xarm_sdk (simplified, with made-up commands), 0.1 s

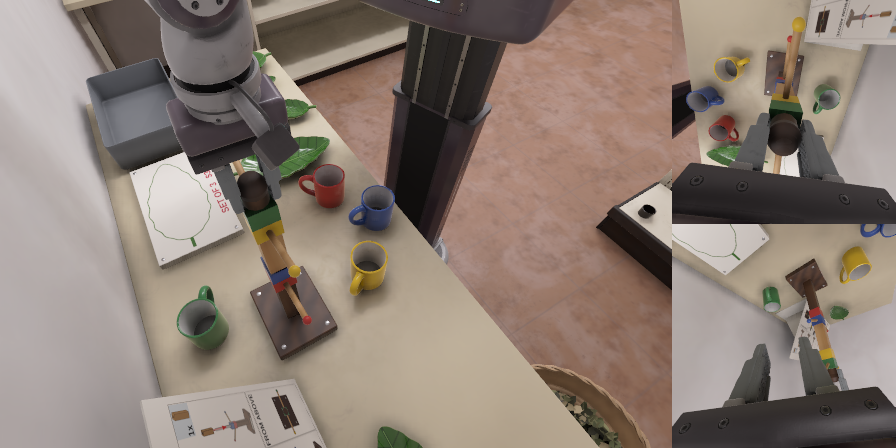R 368 -206 368, 50 50 -71, -70 71 1, 35. L 510 84 376, 1 0 -100, 92 -39 1, 34. Base. Camera 644 333 694, -42 -38 -82, -65 76 -2
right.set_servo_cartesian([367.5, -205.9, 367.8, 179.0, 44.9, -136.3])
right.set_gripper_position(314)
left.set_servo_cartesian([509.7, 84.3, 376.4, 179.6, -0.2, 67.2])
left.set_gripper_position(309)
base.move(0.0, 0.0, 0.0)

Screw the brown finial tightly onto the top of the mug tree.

right.set_servo_cartesian([367.2, -206.3, 367.8, 179.0, 44.9, -136.3])
left.set_servo_cartesian([508.8, 83.7, 376.6, 180.0, -0.6, 38.2])
left.set_gripper_position(0)
base.move(-0.1, 0.2, 0.0)
